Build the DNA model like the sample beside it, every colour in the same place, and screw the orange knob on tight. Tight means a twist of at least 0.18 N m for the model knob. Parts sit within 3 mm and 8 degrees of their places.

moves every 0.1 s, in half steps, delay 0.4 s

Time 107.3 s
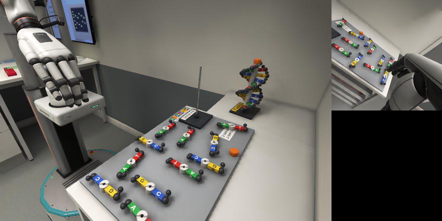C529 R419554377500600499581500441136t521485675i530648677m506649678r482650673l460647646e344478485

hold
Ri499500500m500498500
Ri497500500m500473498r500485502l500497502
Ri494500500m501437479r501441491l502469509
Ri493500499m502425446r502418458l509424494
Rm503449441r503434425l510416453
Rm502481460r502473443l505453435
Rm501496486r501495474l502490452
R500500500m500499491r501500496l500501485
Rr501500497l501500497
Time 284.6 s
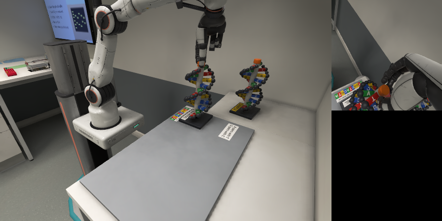C529 R536542432500600500513500599036t521538677i534595678m509595678r486557594l470555584e445504438

R496500499t500505500m500494500
Rt500505500i500495500m500494500
R498500500t500504500i500495500m500500499
Rt500499500i499495500
R496500499t500505498i499498499m499495498
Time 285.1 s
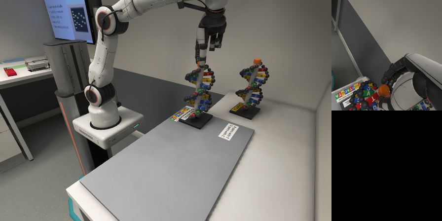C529 R536542432500600500512500599031t521540677i534593678m509592678r486557594l470555584e446504438

R496500499500512500500t501512497i499496498m499492498r500500496l500501497
R496500499500530500500t501515496i499494498m499491498l501500496
R496498499500550500500m500493498r500500496l501501496
R496498499498568500500t501515496m500493498r500500496l501501496
R496498499498576498500t502516496i498493498m500492498r500501496
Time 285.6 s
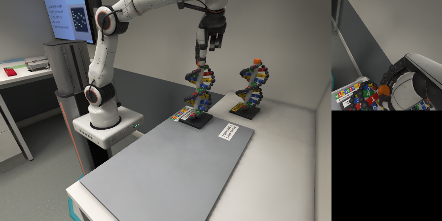C529 R536543433500600500512500599025t521542677i534588678m509590678r486557594l470555584e446504438

R494498499499578496500t502517495i498492497m500491497r500501496l500501497
R496498499498578498500r500501496l500501497
R496498499498576498500r500501496l500501497
R496498501497574497500
R496498501497570497500t501517495i499492498r500501497l500501497
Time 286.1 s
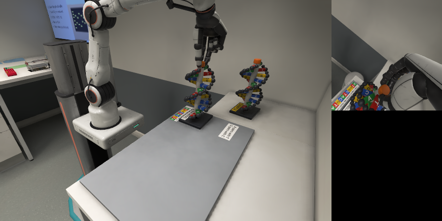C529 R536543433498600500558501582023t521544676i534588678m509588678r486557587l470557578e431499444

R496498501498566498500
R496500499498562498500r499502498
R496500499496562499500
R496500501496562499500
R496500501498562502500
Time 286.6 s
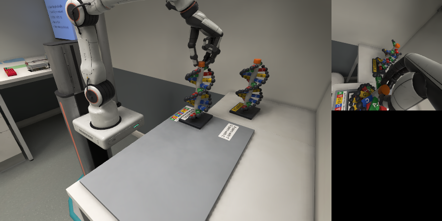C529 R536543433499600501597501525022t521544676i534588678m509588678r486559581l469559574e410497452

R496500499500566502500
R498502500498570502500
R496500499498574502500
R496500499498576502500
R498502500499578504500
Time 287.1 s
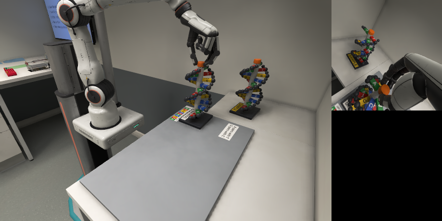C529 R536543433500600501594500466022t521545676i534588678m509589678r485560580l469559572e403498453

R498500500499578504500
R498500500499576504500
R498502500499576504500
R497500497501574504500
R497500497501564504500
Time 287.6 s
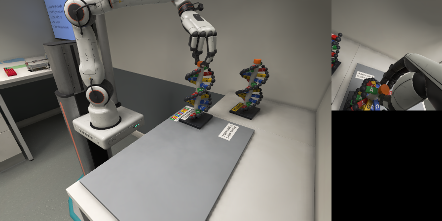C529 R536543433502600501550500413022t522545676i534588678m509588678r485560580l469559572e413497451

R497500497501546504500
R496500499501526504500
hold
R496500499
hold
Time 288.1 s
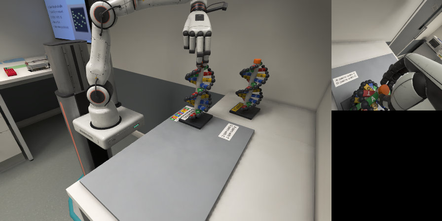C529 R536543433502600499483500401022t522544676i534588678m509587678r485560580l469559572e435500454

R496500499502500500500t500515496i499493498m499494498
Rt500507498i499497499m500497499
R496498499t500499500i500501500m501500500
R496498499502486502500m500501500
R496498499502468500500t500499500i500502500m500502500
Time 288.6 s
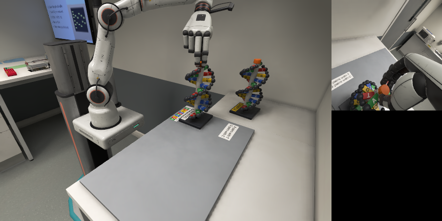C529 R537543433501600499472499404022t522544676i534588678m509587678r485560580l469559572e440501455

R496498499500448500500t500499500i500502500m500502500
R496498499500432498500t500497500i500504500m500504500
R496498499500424498500t499496500i500504500m500505500r500500504l501498505
R494496499501424496500t499497500r500498505l500498504
R496496501503422497500t500499500r500497510l501498508
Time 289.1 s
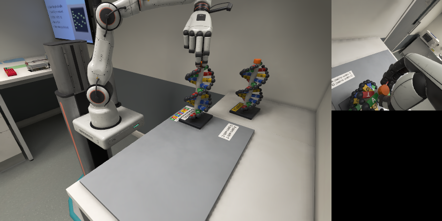C529 R536543433500600500482500402026t522542677i534590678m509589678r485560580l469559572e437500454

R496496499503422497500r500498507l501499505
R497496497501422496500r500501505l500500504
R497496497501424494500r500500503l500500502
R498496498501426494500r500500503l501500502
R498496498501432496500l501500502
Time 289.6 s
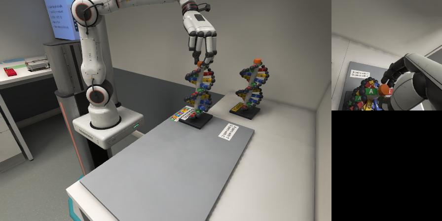C529 R536543433498600500548501412036t521538677i534594678m509595678r486558586l469557578e415497452

R498496498503436497500r500500501l501499502
R498496498503438497500
R499496496503440497500
R498498498503440497500
R498498498502436498500
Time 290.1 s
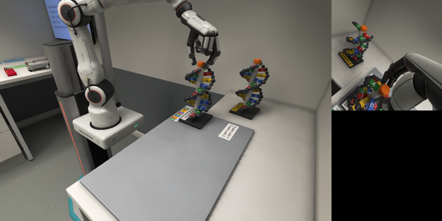C529 R536543433498600500593501464036t522538677i534594678m509595678r486558593l469556583e404497453

R498498498500434498500
R501498496502432498500
R498498498502428500500
R499498496502426500500
R500498498502424500500
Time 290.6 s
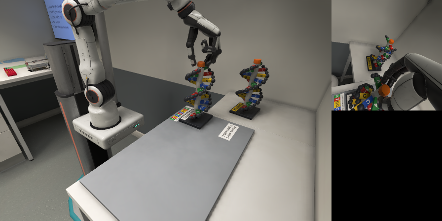C529 R536543433499600500598501522036t522538677i534594678m509595678r486558593l470555584e409497453

R500498498502424500500
R500500498503424503500
R500500498503436503500
R500500498502454502500
R498498500502474502500
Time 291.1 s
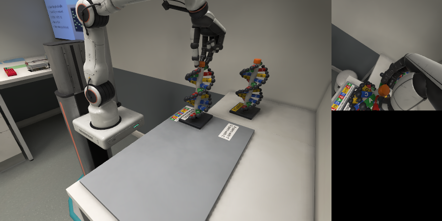C529 R536543433501600499562501579036t522538677i534594678m509595678r486558593l470555584e427498445

R498498502502490502500
hold
hold
Rm500499500
Rt500505500i499495500m500494500
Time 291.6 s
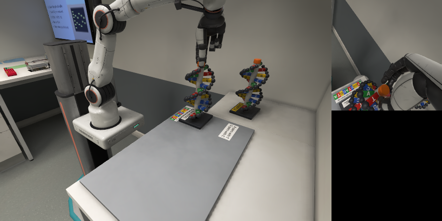C529 R536543432501600500516500599036t522538677i534594678m509595678r486558593l470555584e444503438

R496500499
Rt500505500i500495500m500494500
Rt500504500i500495500m500499500
Rt500502499i500499500m500498499
R496500499500502500500t500509497i499497498m499495497r500500497l500501498
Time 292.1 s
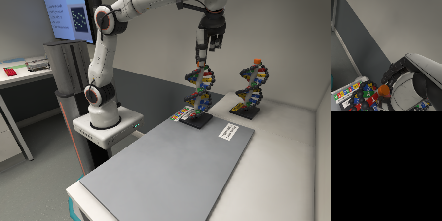C529 R536543432500600500515500599030t522540677i534591678m509591678r486558593l470555584e445504438

R496500499500516500500t501512497i499495498m499493497r500500496l501501496
R496498499498534500500r500500496
R496498499498552500500t501511497i499495499r500500496l501501496
R496498499500568500500t502513497i499493499m500493498r500500496l501501497
R496498499500576498500t502514496i499493498m500492497r500501496l501501497
R496498499499578496500t502515496i499492498r500501496l500501497
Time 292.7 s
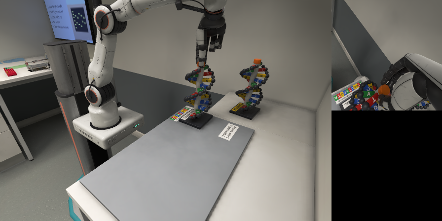C529 R536543432499600500520500598024t521544676i534589677m509589677r486558591l470556582e443503438

R496498501497576495500r500501496l500501497
R496498501498574498500r500501496l500501497
R496498499498570498500
R496498499497568497500r499501498l500501498
R496500499497566497500
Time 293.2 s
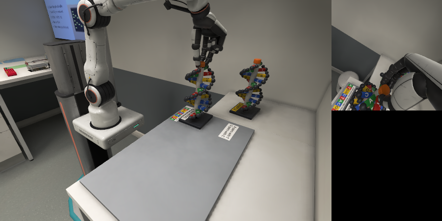C529 R536543433498600501573501569023t521544676i534588678m509588677r486558585l470558577e424498447

R496500499498562500500r499502498
R496500499498560500500
R496500499496560499500
R496500501498562502500
R496500499498564502500
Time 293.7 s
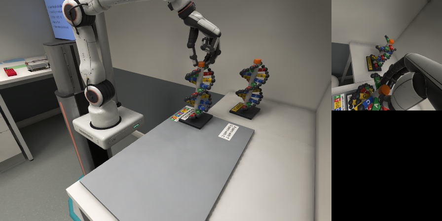C529 R536543433499600501600500509023t521544676i534588678m509588677r486559580l469560573e407497453

R498502500498568502500
R498502500498574502500
R498500500498576502500
R498500500497576503500
R498502500499576504500
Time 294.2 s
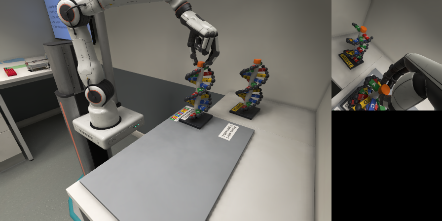C529 R536543433500600501588500453023t521545676i534588678m509589678r485561579l469560572e403497452

R498502500499576504500
R498500498499576504500
R498500498501574504500t502515496i498491497m500493498
R498502500501560504500
R498502500501542504500
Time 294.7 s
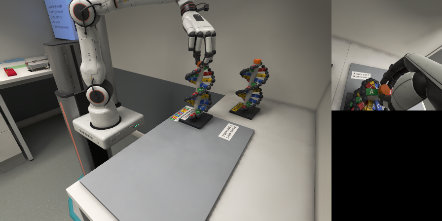C529 R536543433502600500535500407022t521545676i534588678m509588677r485561579l469560572e417497452

R496500499501522504500
hold
hold
Rt502512497i498494498m500495498
R496498499500496500500t501505499i499498499m500498499
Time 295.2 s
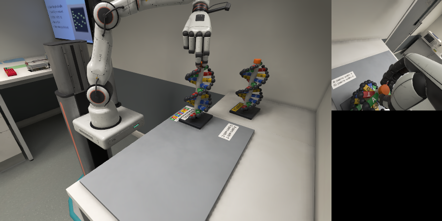C529 R537543433502600499477500403022t522544676i534588678m509588678r485561579l469560572e438500454

R496498499500482500500t500499500i500501500m500501500
R496498499502462500500m500501500
R496498499502442500500t499499500i500501500m500502500
R494498499500428500500t499498500i500502500m500503500
R494498499500420498500t499496500i500504500m500504500
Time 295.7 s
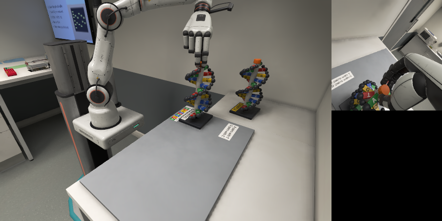C529 R537543433501600499475500403023t522544676i534588678m509588678r485561579l469560572e439501455

R496498499501418496500
R496496499501420496500t500499500m500503500r500499502l501498503
R498496500503420497500r500499505l500498504
R498496500503422495500r501496507l500497508
R497496497501424494500r501498508l500499505
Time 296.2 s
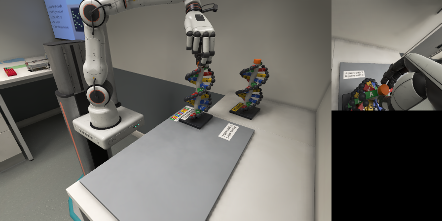C529 R536543433498600500529500404031t522540677i534592678m509592678r485561579l469560572e422497452

R497496497501430494500r500499506l500501504
R498496498503436497500i500501500r499501505l501500502
R498496498503438497500r500500503l501500502
R498496498501438496500r500500503
R498498498501438496500l501499502
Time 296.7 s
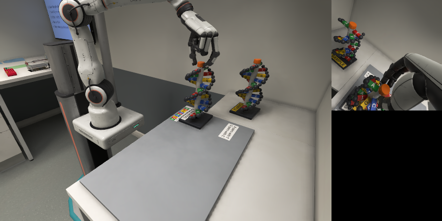C529 R536543433498600500586501449034t522539677i534594678m509595678r486557588l469556580e405497452

R498498498502438498500
R501498496502436498500
R501498496502434498500
R498498498502430498500l500500501
R498498498504426501500
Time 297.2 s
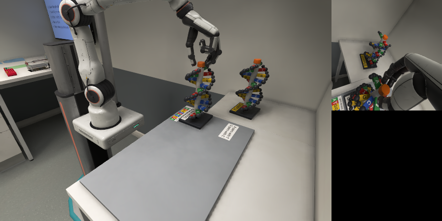C529 R536543433499600499600501506035t522539677i534595678m509595678r486557594l470557583e406497454

R500498498502422500500
R502498498502420500500
R500498498502430502500
R500500498503448503500
R498500500503468503500
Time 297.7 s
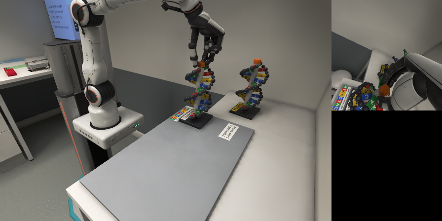C529 R536543433500600499576500565035t522539677i534595678m509595678r486557594l470556585e421497448

R498498500502486502500
hold
hold
hold
R496500499t500505500i500495500m500495500
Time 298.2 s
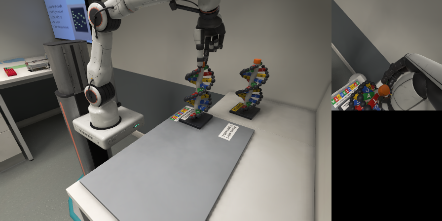C529 R536543432500600500531500595035t522539677i534595678m509595678r486557594l470556585e439501440

hold
R498500500t500505500i500495500m500495500
Rt500501500i500495500m500495500
Rt500499500i500495500m500500499
R496500499500504500500t500505499i499499500m500498499
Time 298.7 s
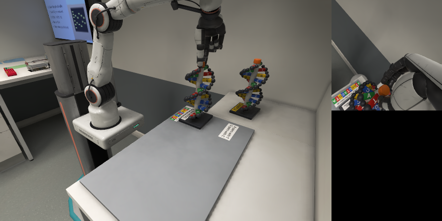C529 R536543432500600500529500596029t522541677i534592678m509592678r486557594l470556585e440502440

R497500497500518500500t501513497i499497499m500495498r500500496l501500497
R496498499500536500500t501516496i499495498m500493498
R496498499498554500500t501514496i499494498r500500496l501501496
R496498499498570500500t501515495i499493497m499493497r500500496l501501496
R496498499498578498500t501517495i498492497m499492497r500500496
R496500499498576498500t502519494i498491497m499491496r500501496l500501497
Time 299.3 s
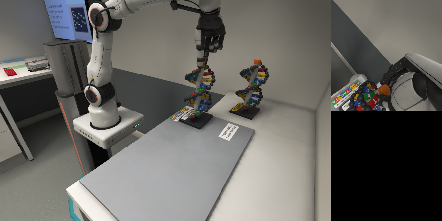C529 R536543432499600500535500594024t522544677i534588678m509589678r486557593l470556584e438501440

R496498499498574498500m500491497r500501496l500501497
R496498499497572497500r500501496l500501497
R496500499497568497500r499501496l500501497
R496500499497566497500
R498500500498562500500t501518495r499502498l500501498
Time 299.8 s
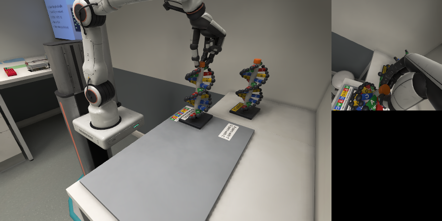C529 R536544433498600501583501555022t522545676i534588678m509589677r486557586l470557578e419497449

R498500500498562500500
R498502500498562500500
R496502499498562500500r500502498
R496502499498566502500
R498502500497570503500
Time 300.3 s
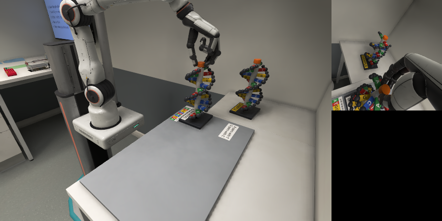C529 R536543433500600501600501495022t522545676i534588678m509589677r486559581l469559573e405497454

R498502500499572504500
R498504498500576502500
R497504497499576504500
R497504497499576504500
R498504498499578504500
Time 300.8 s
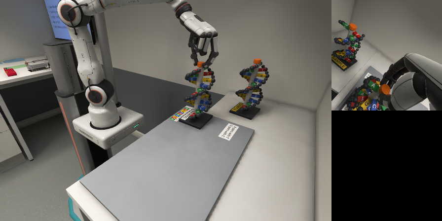C529 R536543433501600501578500438022t522545676i534588678m509589678r486561579l469560572e405497452

R496504499501578504500
R498504500501562504500
R498504500501544504500
R496504499501526504500
hold
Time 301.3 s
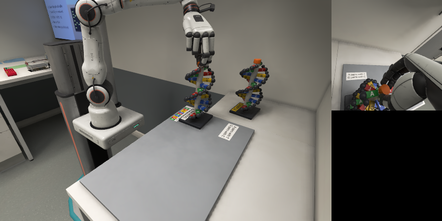C529 R536543433503600500517499402022t522545676i534588678m509588677r486561579l469560572e423497453

hold
hold
R496504499502512502500
R496504499502524502500
R496504499502526502500
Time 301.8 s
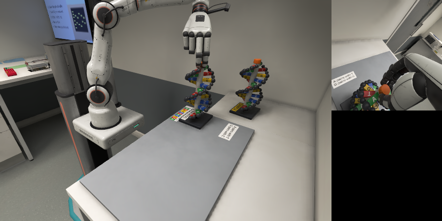C529 R537543433502600499482499402022t522545676i534588677m509588677r486561579l469560572e436500454

R496506499502524502500
R494506499502522502500
R494504499502518502500
hold
R494506501502504500500t506520494i499494498
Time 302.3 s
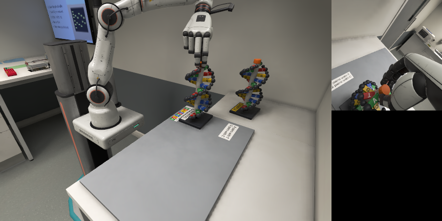C529 R537543433501600499469499405022t521545676i534587677m509588677r486561579l469560572e441501455

hold
hold
R494504501503502503500t505515496i499495499m499493498
R494502501503500503500t502505499i499498500m500498499
R494502499502488502500t500499500i499500500m500501500
